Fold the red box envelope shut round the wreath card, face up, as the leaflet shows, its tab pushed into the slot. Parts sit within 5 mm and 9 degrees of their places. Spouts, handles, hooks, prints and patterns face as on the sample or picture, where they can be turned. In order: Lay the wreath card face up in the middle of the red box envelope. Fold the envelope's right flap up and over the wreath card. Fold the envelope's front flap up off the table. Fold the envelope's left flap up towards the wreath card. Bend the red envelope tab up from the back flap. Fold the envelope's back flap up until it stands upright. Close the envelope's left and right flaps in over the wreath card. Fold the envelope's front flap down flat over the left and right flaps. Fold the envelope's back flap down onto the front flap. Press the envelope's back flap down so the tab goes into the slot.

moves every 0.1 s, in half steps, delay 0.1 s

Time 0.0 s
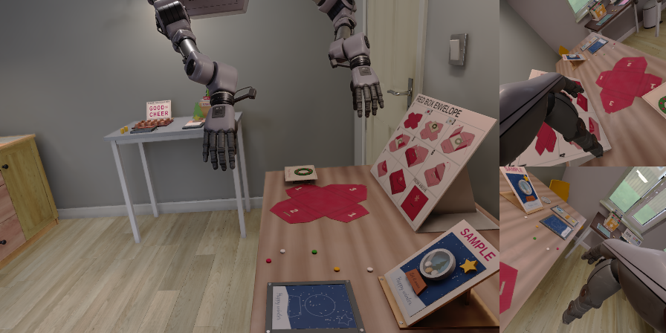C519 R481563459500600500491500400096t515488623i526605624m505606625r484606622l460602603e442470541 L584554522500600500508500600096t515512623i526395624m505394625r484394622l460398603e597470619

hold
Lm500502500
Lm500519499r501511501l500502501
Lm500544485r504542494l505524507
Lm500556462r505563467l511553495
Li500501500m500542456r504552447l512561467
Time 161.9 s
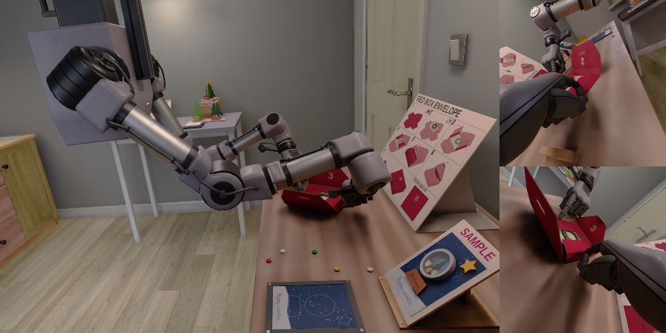C519 R560610454511597520503479598000t533578595i527611621m505540564r489538559l473537554e477567423 L527612506501597477464522591000t533422594i526390621m505460564r489463559l473464555e442585527

R504500499 L497496503
R503500497i500499500 L495496504
R505500496 L494496505
R505500496 L492496506
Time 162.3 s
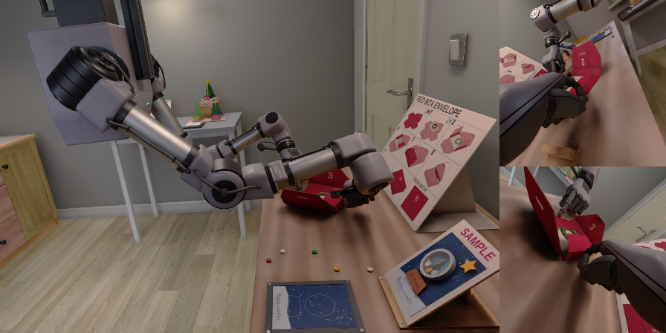C519 R561610454511597520503479598000t533578595i526610621m505540564r489538559l473537554e478566422 L526611507501598478464521591000t533422594i526391622m505460564r489463559l473464555e442585527

R507500497 L491496508i500499500
R508500494 L489498506
R508502494 L488500507
R508504494 L489504509i500501500
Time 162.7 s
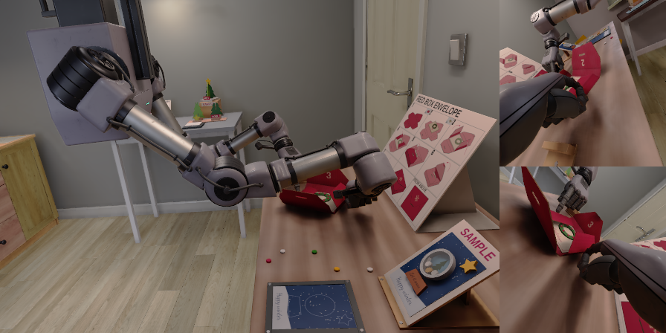C519 R562610453510597520503479598000t533578595i526610621m505540564r489538559l473537554e480565422 L524610508502598478464521591000t533422594i527389621m505460564r489463559l473464555e441585528

R508504494 L488506510
R508506494 L489506509
R508506494 L491508508i500502501
R508504494 L489506509i500503501
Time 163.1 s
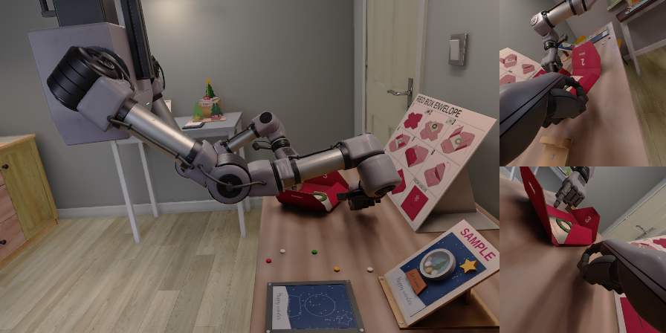C519 R564611451510597520503479598000t533578595i526610621m505540564r489538559l473537554e482563421 L521611510502597478464521591000t533422594i527388620m505460564r489463559l473464555e438586531

R508500494 L489504509
R509496492 L488498507
R511492491 L488494507i500503501
R508494494 L491494505
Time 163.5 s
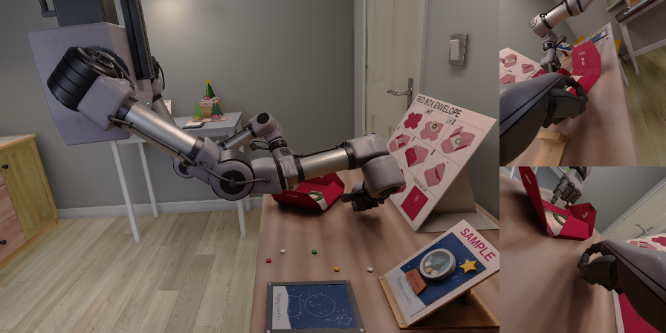C519 R566611450510597520503479598000t533578595i526610621m505540564r489538559l473537554e484560420 L519610512501598478464521591000t533422594i526390621m505460564r489463559l473464555e435587533

Li500502501
R500500500
hold
R500500500
R497502503 L502502499
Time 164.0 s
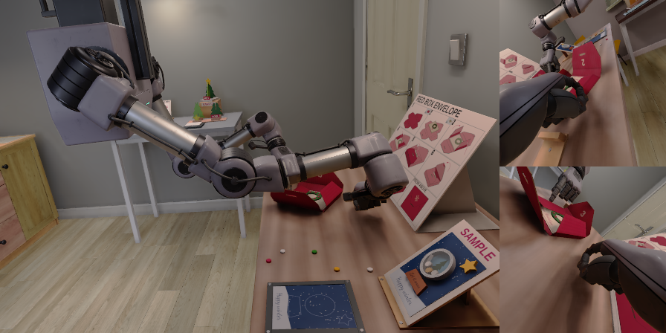C519 R566610450511597520503479598000t533578595i526610621m505540564r489538559l473537554e485560420 L518610512501598478464521591000t533422594i526391622m505460564r489463559l473464555e435587534

R493502503 L505502496
R489502506 L509500492i500501500
R488500510 L512500490
R488500510 L515500490
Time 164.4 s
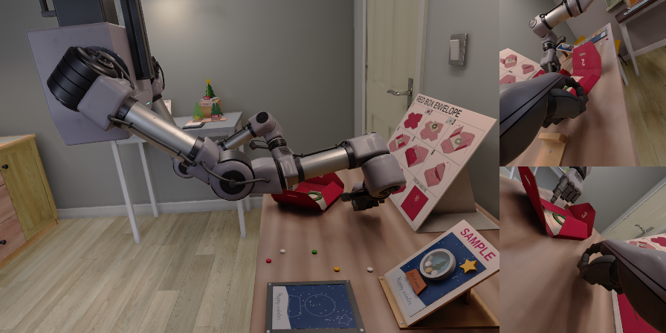C519 R565610450511597520503479598000t533578595i526610621m505540564r489538559l473537554e483561420 L519610511501598478464521591000t533422594i526391622m505460564r489463559l473464555e436587533

R489500509 L514500491i500500501
R492500506 L511498491
L509498492i500499500
R498500501 Li500501500
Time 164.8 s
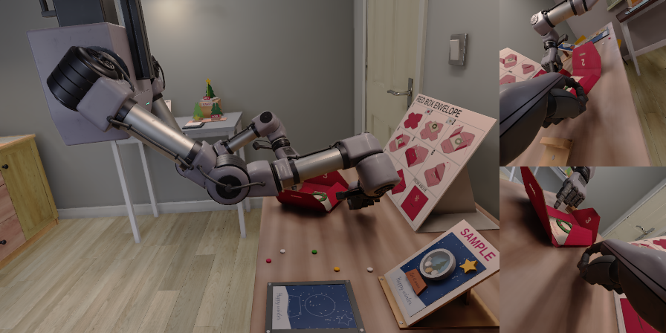C519 R563610452511597520502479598000t533578595i526610621m505540564r489538559l473537554e481564421 L522610509501598478464521591000t533422594i526390622m505460564r489463559l473464555e439586530

R500500500 L502498499
L500498500i500499499
L500498500i500499500
R502500499
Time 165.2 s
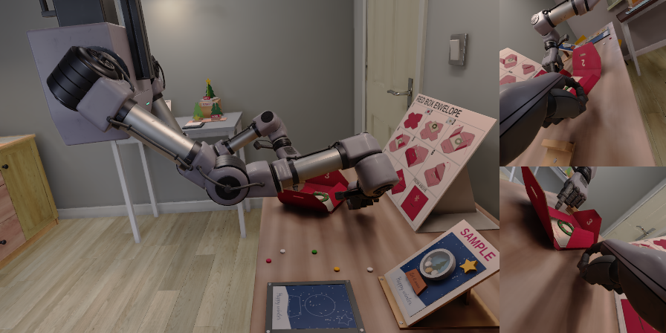C519 R563610452511597520503479598000t533578595i526610621m505540564r489538559l473537554e480564421 L523610509501598478464521591000t533422594i526390622m505460564r489463559l473464555e439586530

R503500497 L500498500
R503500497 L500498500i500501500
L500498500
R502500499
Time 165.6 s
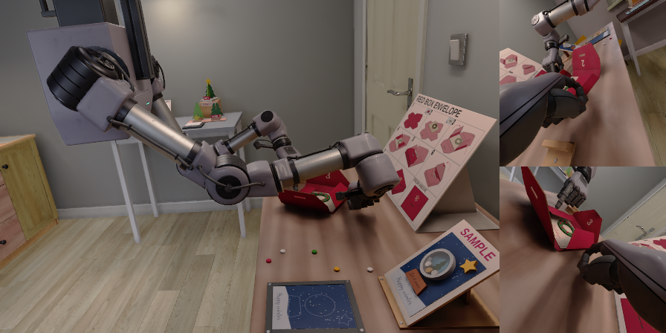C519 R563610452511597520503479598000t533578595i526610621m505540564r489538559l473537554e481564421 L523609509501598478464521591000t533422594i527389622m505460564r489463559l473464555e439586530

hold
hold
hold
L500498500
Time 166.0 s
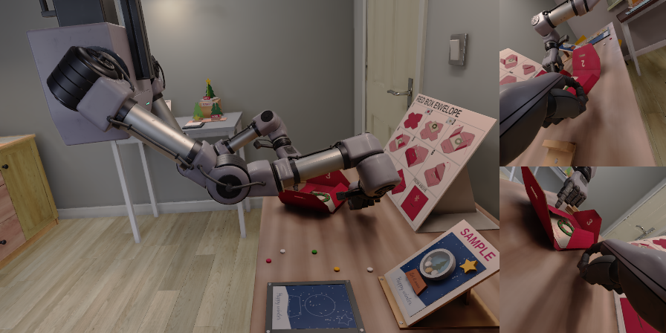C519 R563610452511597520503479598000t533578595i526610621m505540564r489538559l473537554e481563421 L523609509501598478464521591000t533422594i526390621m505460564r489463559l473464555e440586530

hold
L500498500
L498498501i500501500
L498496501
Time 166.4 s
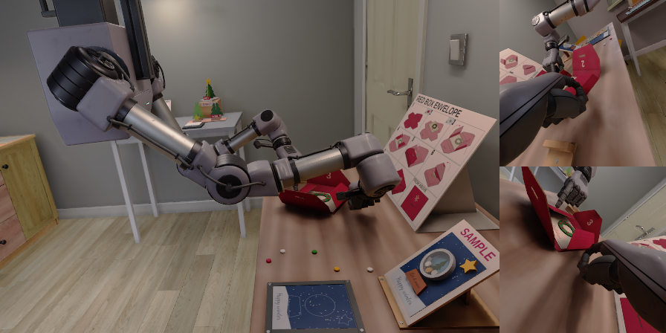C519 R563610452511597520503479598000t533578595i526610621m505540564r489538559l473537554e481563421 L523609509501598478464521591000t533422594i526390621m505460564r489463559l473464555e440586530

hold
L500498500
L498496501
hold
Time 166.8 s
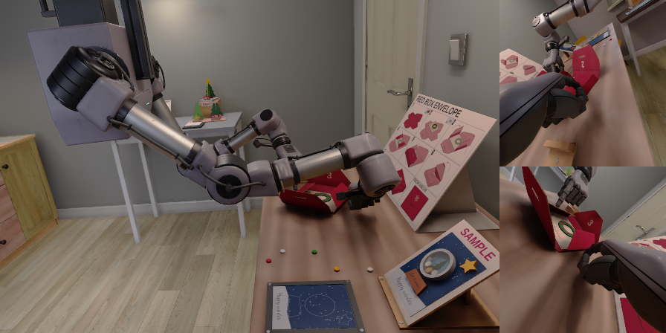C519 R563610452511597520503479598000t533578595i526610621m505540564r489538559l473537554e481563421 L523608509501598478464521591000t533422594i526390621m505460564r489463559l473464555e440586530

L498498501
L497496503
L495496504i500499500
L494496505
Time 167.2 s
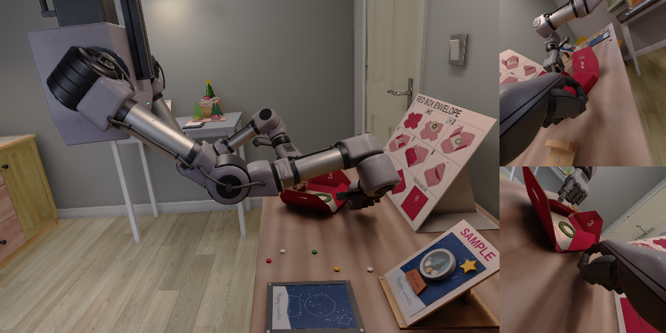C519 R563610452511597520503479598000t533578595i526610621m505540564r489538559l473537554e481563421 L522607510501598478464521591000t533422594i526390621m505460564r489463559l473464555e439586530

L492498506
L491498508
L489498506
L489498506
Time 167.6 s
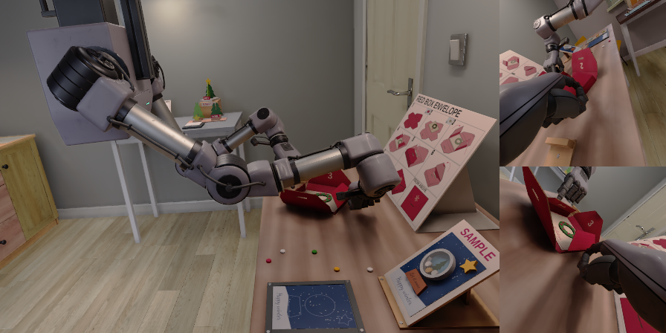C519 R563610452511597520503479598000t533578595i526610621m505540564r489538559l473537554e481563421 L520607511501598478464521591000t533422594i527389621m505460564r489463559l473464555e438586532

L492500506
hold
hold
hold
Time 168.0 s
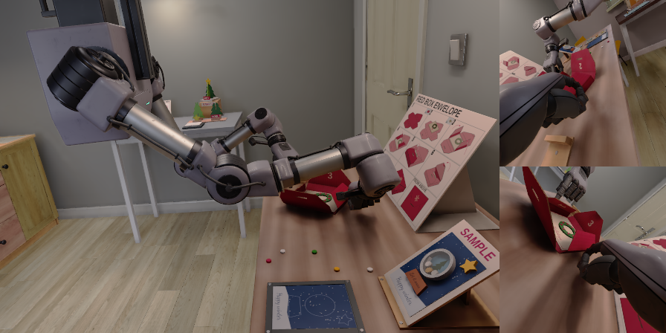C519 R563610452511597520503479598000t533578595i526610621m505540564r489538559l473537554e481563421 L519607512501598478464521591000t533422594i527389621m505460564r489463559l473464555e436586533

R500490490 L508498509500502500500
R498482476501502502500 L517496525499504498500
R487474459503506503500 L531494544497506497500
R470472444502506506500 L541494557498506494500
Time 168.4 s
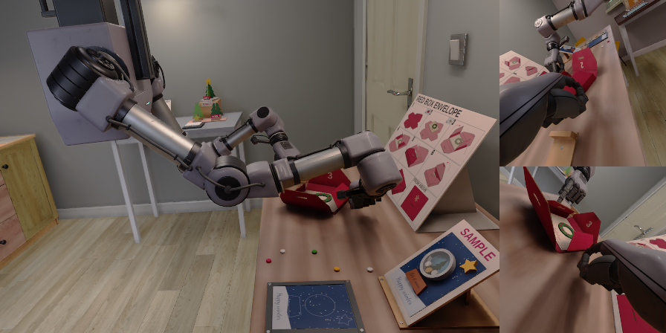C519 R563608448510597521504479598000t533578595i526610621m505540564r489538559l473537554e481564420 L521606515502597477466522592000t533422594i527389621m505460564r489463559l473464555e438586536

R449476431503508507500 L547492567498508494500
R435480424503508507500 L551492569496510495500
R428484427505508509500 L551494556498510494500
R426484434505508509500 L554496541498510494500
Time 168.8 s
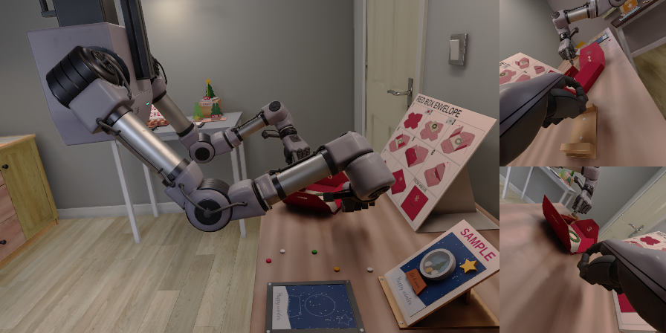C519 R552603434507597522511478597000t533578595i526610621m505540564r489538559l473537554e472572408 L532604529503597475473525593000t533422594i527389621m505460564r489463559l473464555e447579550

R426488457505508509500 L556502509498510494500
R429492488503508507500 L559508481499512493500
R430498521503506507500 L561514461501512492500
R429500542503506507500 L563514454498512491500
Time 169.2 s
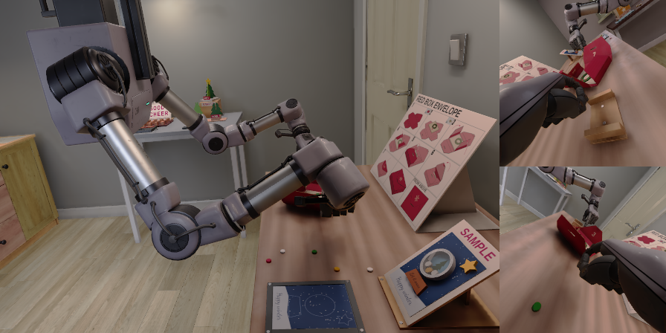C519 R536600427504597524518476595000t533578595i526610621m505540564r489538559l473537554e457578395 L544605530506596473482527594000t533422594i526389621m505460564r489463559l473464555e460572550

R432500550505506506500 L560514454498512491500
R438500548505506506500 L556512457499512493500
R452500536502504506500 L538518464499508496500
R471500524501502504500 L517522476497504497500
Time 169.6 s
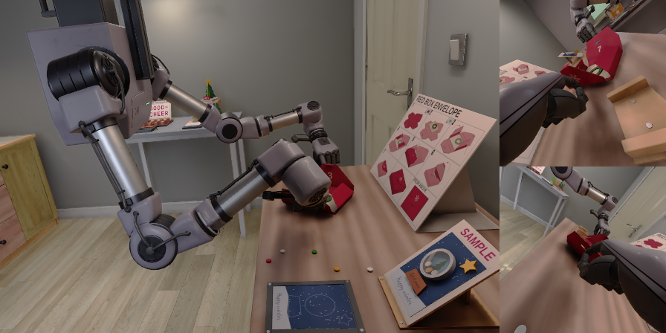C519 R522600437500596526523474594000t533578595i526610621m505540564r489538559l473537554e444585398 L556608520508595471492530595000t533422594i526389621m505460564r489463559l473464555e475561541

R484500513 L501526486496502498500
L497526490496500498500
R500500500 L498516494
hold
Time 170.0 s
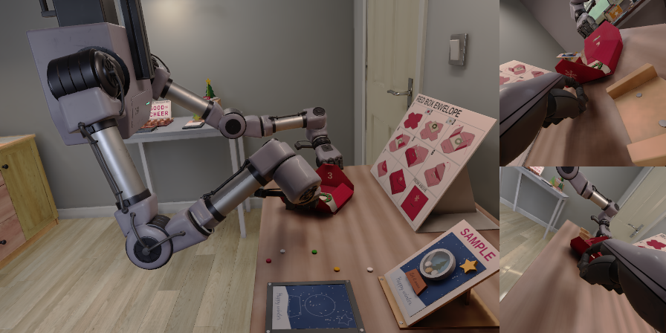C519 R519600439499596526524474594000t533578595i526610621m505540564r489538559l473537554e440586401 L557614517509594468494532594000t533422594i526389621m505460564r489463559l473464555e479557539

hold
hold
hold
R518506516504488499500 L499500498
R538514531508478501500 L496502495
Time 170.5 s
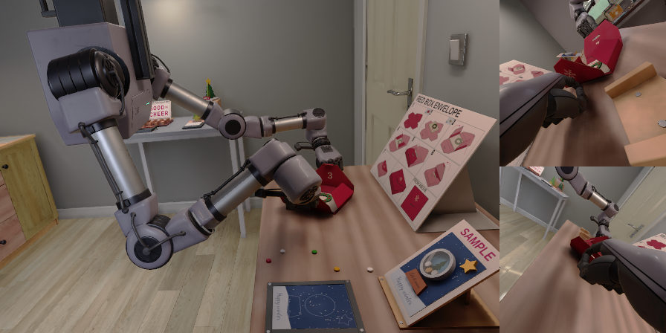C519 R520601440498596527521473594000t533578595i526610621m505540564r489538559l473537554e442586403 L557614516509594468494532594000t533422594i526389621m505460564r489463559l473464555e478558539

R548516541510472500500 L498502494
R546512537508472501500 L497500493
R535498533506482501500 L492502491
R528484531 L492502491
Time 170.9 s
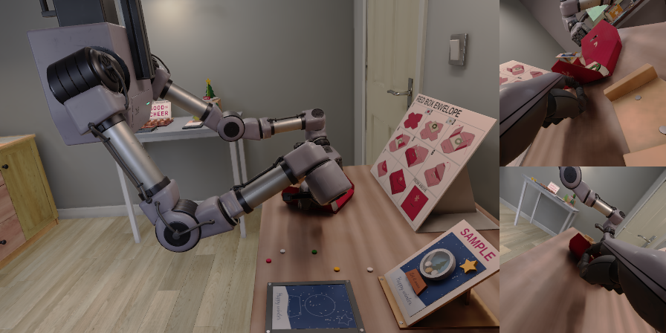C519 R528603448492594533505468595000t533578595i526610621m505540564r489538559l473537554e454583409 L556614515509594468494532594000t533422594i526390621m505460564r489463559l473464555e477559538

R524480532 L494500492
R526482535 L494500492
R526488533i500501500 L495500494
R521494526 L495500494
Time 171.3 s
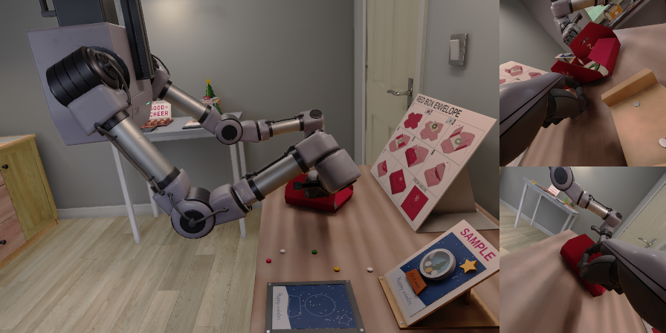C519 R534599455492594533504467594000t533578595i526609621m505540564r489538559l473537554e461579417 L555614514509594468494532594000t533422594i526390621m505460564r489463559l473464555e475562537

R516500520 L495500494
R512506518 L495500494
R511508514 L496500495
R509512511 L496502495
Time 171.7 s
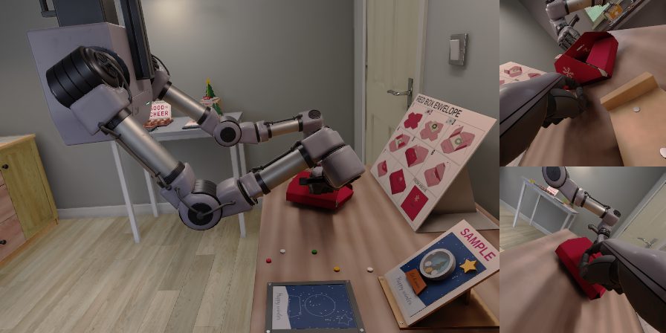C519 R537600460492594533504467594000t533578595i526609622m505540564r489538559l473537554e465577422 L554614512509594468494532594000t533422594i526390622m505460564r489463559l473464555e474563537

R506516508 L497502497
R505518506 L501500502
R504520505i500501500 L504500505
R503522503 L505500506
